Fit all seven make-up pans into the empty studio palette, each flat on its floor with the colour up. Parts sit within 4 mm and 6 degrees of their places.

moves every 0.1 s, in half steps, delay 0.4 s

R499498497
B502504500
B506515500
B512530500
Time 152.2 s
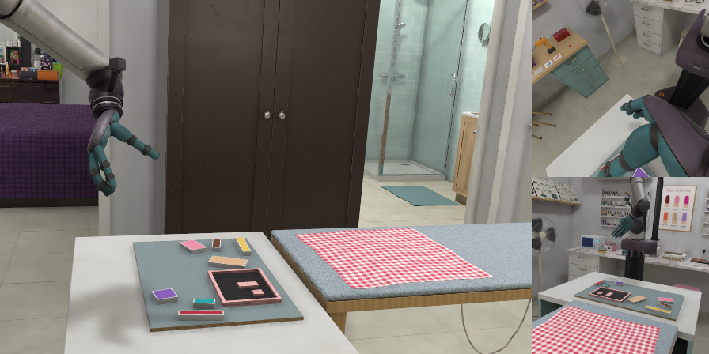C513 R439567541573565478443538427096t515488623i521606624m504606625r487607622l472604602e366477522

B517544500
B521552500
B522555500
B521553500
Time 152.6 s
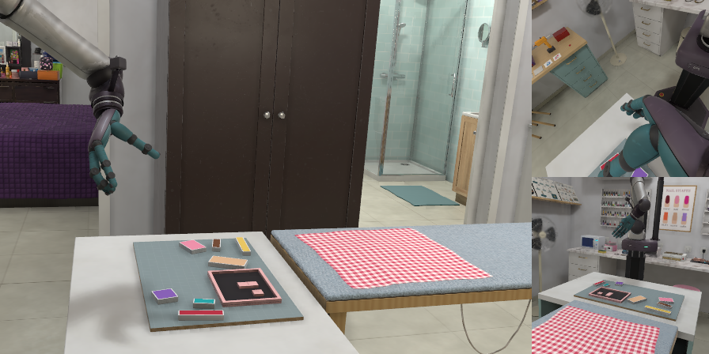C513 R439567544573565478443539427096t515488623i521606624m504606625r487607622l472604602e366477524

B518547500
B514535501
B508520501
R500500491
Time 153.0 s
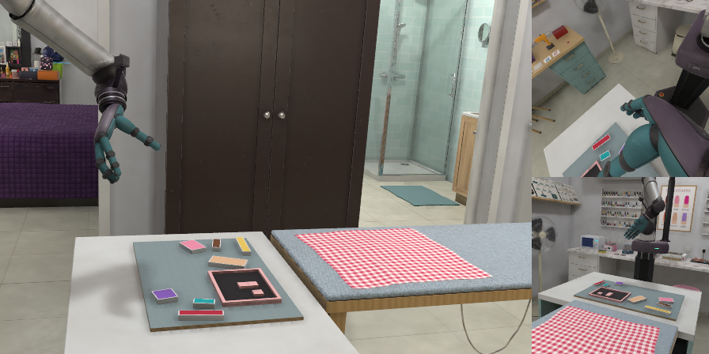C513 R435567568573565478443538427096t515488623i521606624m504606625r487607622l472604602e362477546

hold
hold
hold
hold
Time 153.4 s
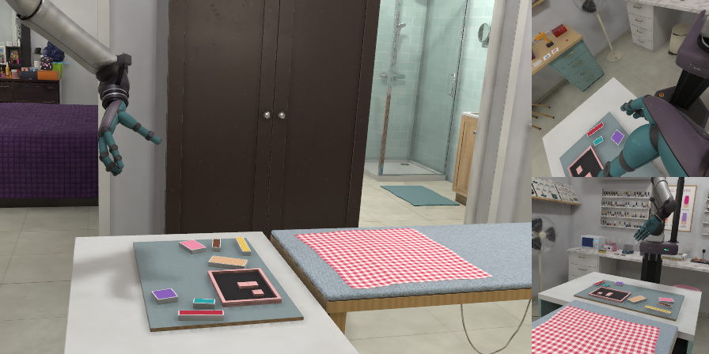C513 R433567582573565478443538427096t515488623i521606624m504606625r487607622l472604602e360477562

hold
hold
hold
Rm500499500
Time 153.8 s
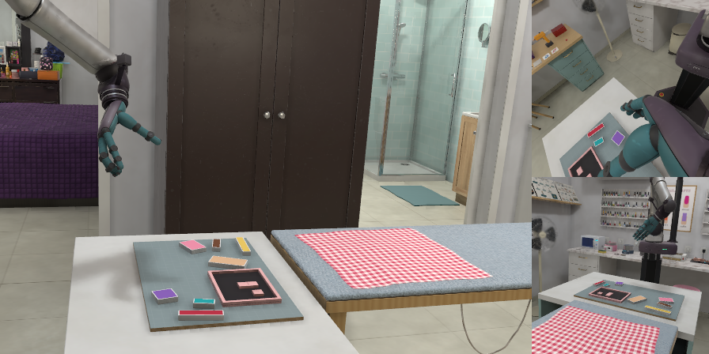C513 R433567581573565478443538427096t515488623i521606624m504606625r487607622l472604602e360477562

Ri498500500m500488501r500494501l500499500
Ri496500500m500457488r500467498l502482507
Ri495500500m502442464r502438474l505451500
Ri496500500m502454454r502443453l507437475
Rm502478464r503467451l505454453
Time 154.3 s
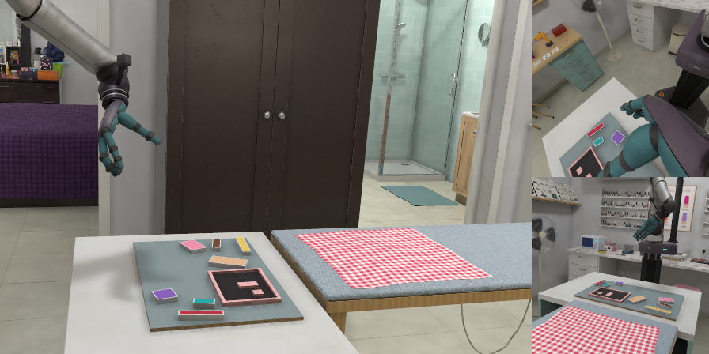C513 R433567581573565478443538427096t515488623i521606624m504604626r487606622l472604602e360477562

Rr502492471l503482460
Rm500498493l500499479
Rm500500495l501500496
R501500494500498500500t500510501i500485501r500501495l501501496
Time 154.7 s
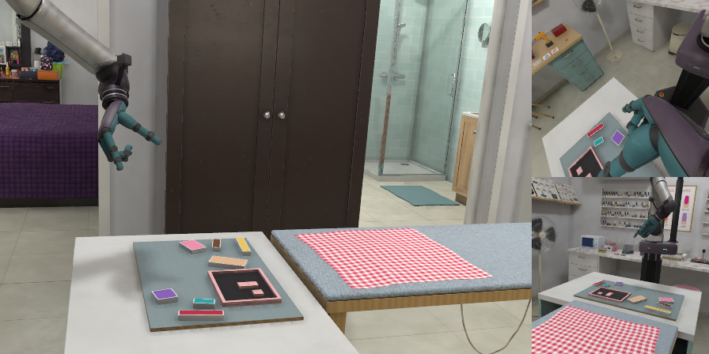C513 R433567581573565478443538427073t515488623i516605624m506546587r490542588l477545593e360477562

R508502486496494503500t500512501i500483501
R519510474493486505500t500513501i500485501l500501498
R532524458491476509500t500512500i500487500r500500499
R544538446487468511500t500513500i500486500
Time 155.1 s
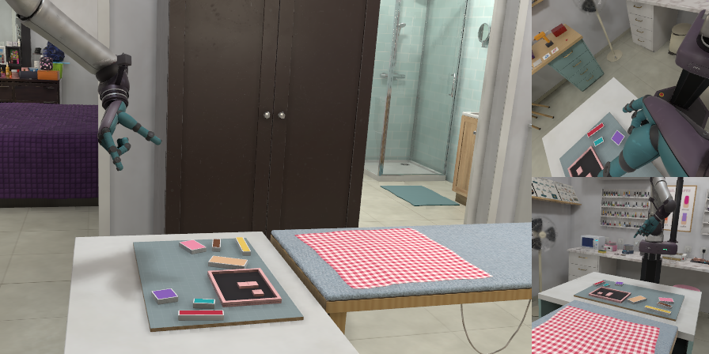C513 R433567581573565478443538427072t515488623i515605624m506544575r490539570l479538562e360477562

R549552440487464511500t500513500i500488500
R550562439484462512500t500512500
R550570439484462512500t500511500i500496500
R550578439484462512500t500499500
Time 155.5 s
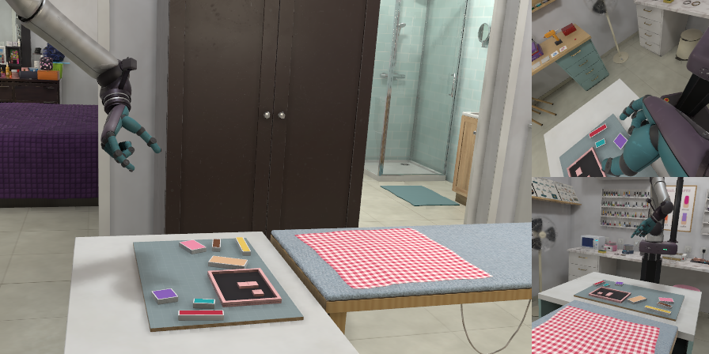C513 R437570577572567482449533420045t515504624i515584625m506544574r490540566l479539560e361477562

R550586439484464512500t501510498i501485497m500500498r500500498l500500498
R550592439484464512500t500503500i500497500m501500500r499500500l500499500
R548594442484464512500m500500501
R547596444487466511500t500506500i500497500m500500501l500500501
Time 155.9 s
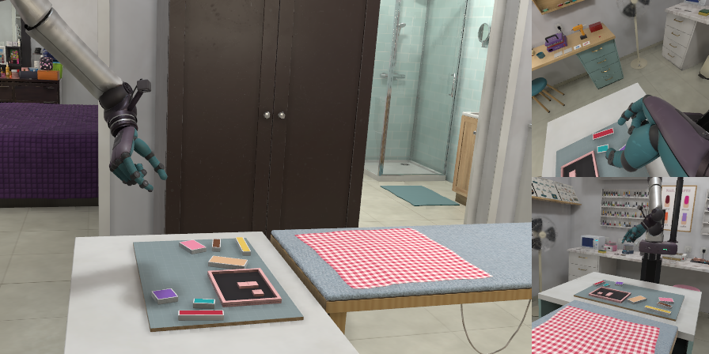C513 R446581567570571491466522408026t515518624i516574625m506544574r490540566l479539560e366479561

R545598445487466511500t499500500i499502500m500500501r500500501
R544600446487468511500i499502500
R543600448488468509500
R539590455489472508500
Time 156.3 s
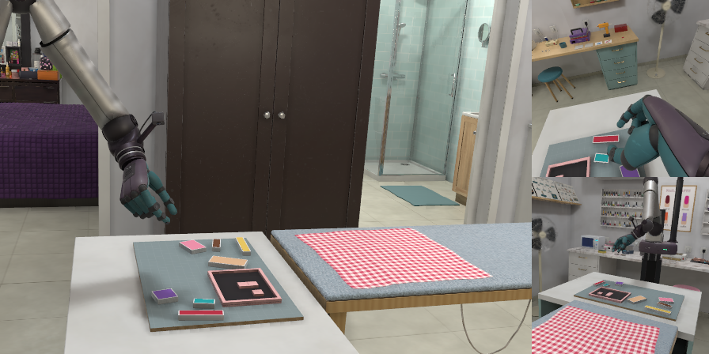C513 R455597557566575499486511402020t515522624i516570625m506543574r490540566l478539560e378484560

R529572464492478507500
R520548477494486503500
hold
R502508497
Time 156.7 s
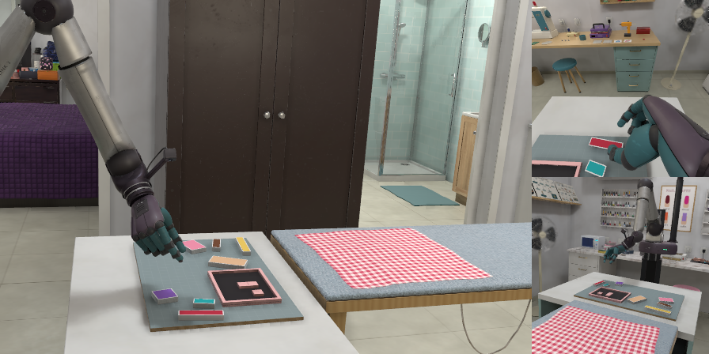C513 R463614549560580505504503400020t515522624i515571625m506543574r490540566l478539560e392493560

hold
hold
hold
hold
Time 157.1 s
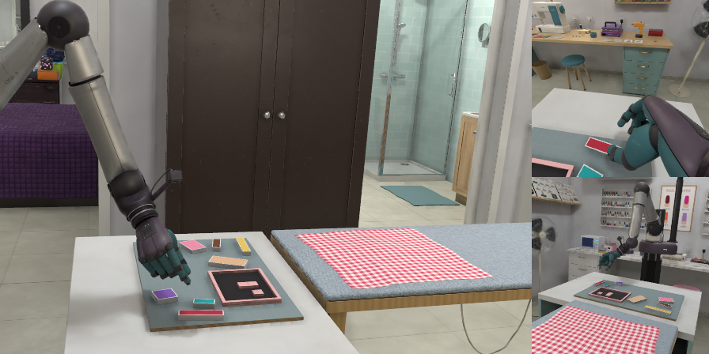C513 R466622545558581507512500401020t515522624i515571625m506543574r490540566l478539560e400500559

R498498499
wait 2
R501502498
R507508499
R513522501500498500500
R520536502
R523546504e536544497
R526550503
R521550503
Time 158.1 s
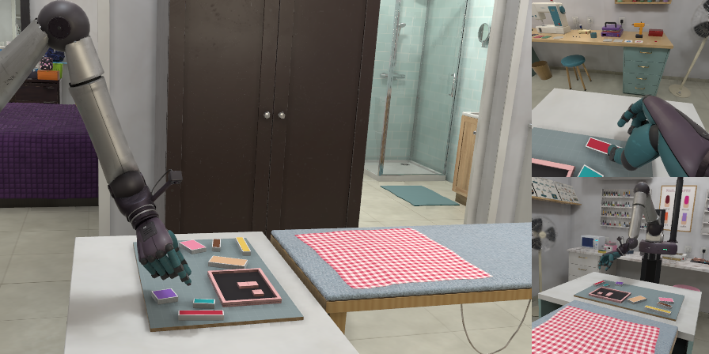C513 R466623545558581507512500401020t515522624i515571625m506543574r490540566l478539560e400501559

R518548501
R513538501
R506526501
R500514500
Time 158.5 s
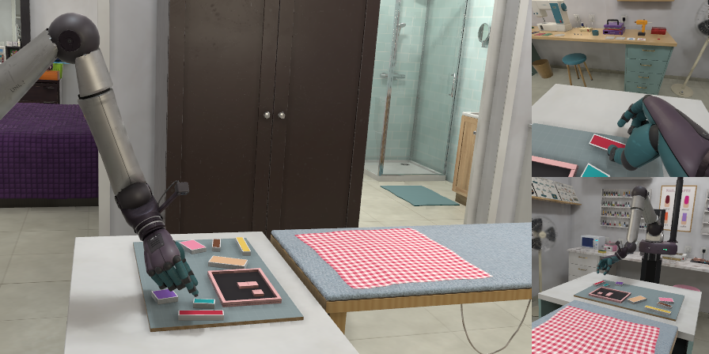C513 R471631546558581508513500401020t515522624i515571625m506543574r490540566l478539560e407510559

hold
hold
hold
R500506500499500502500
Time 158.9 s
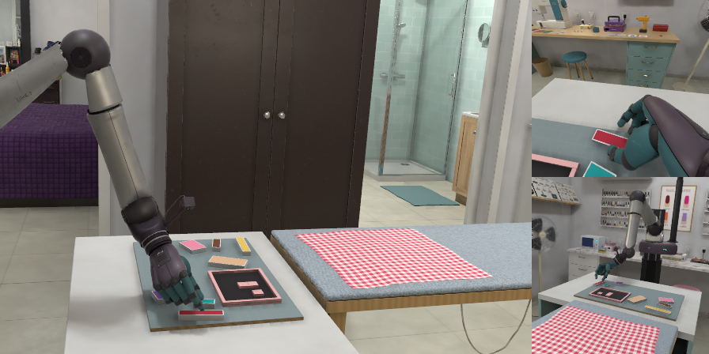C513 R473638546558581508513500401020t515522624i515571625m506543574r490540566l478539560e411515559

R500516500500500504500
R500522500
R498522499
R498518499
R498512499t500504500i500496500
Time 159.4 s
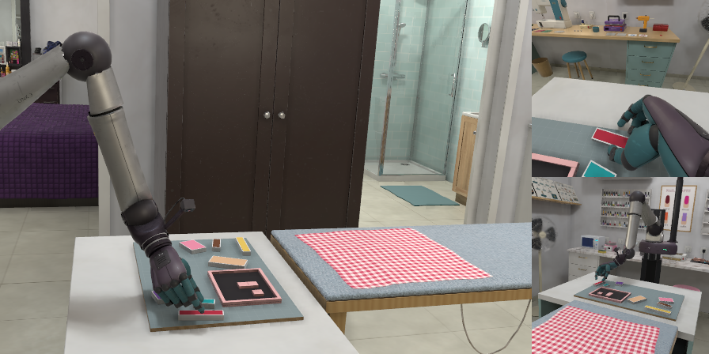C513 R473638546558581508513500401020t515522624i515571625m506543574r490540566l478539560e411515559

R498504499499500497500
R498500499500500496500t500504500i500496500
Rt500504500i500496500
Ri500496500
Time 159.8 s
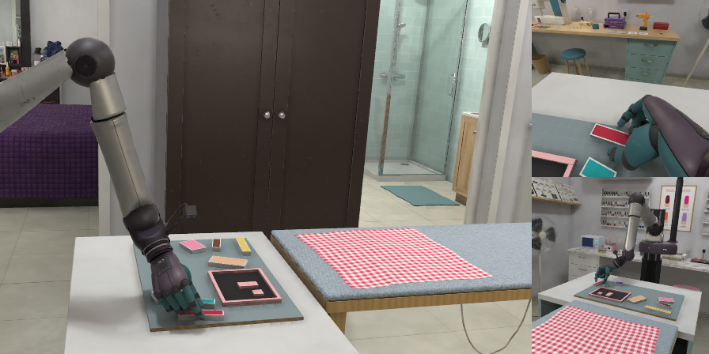C513 R473643546556582507513500401020t515522624i515571625m506543574r490540566l478539560e413519560

Rt500503500i500496500
Rt500503500i500496500
Rt500501500i500499500
Rt501505499i501495499m500500498r500500498l501500498
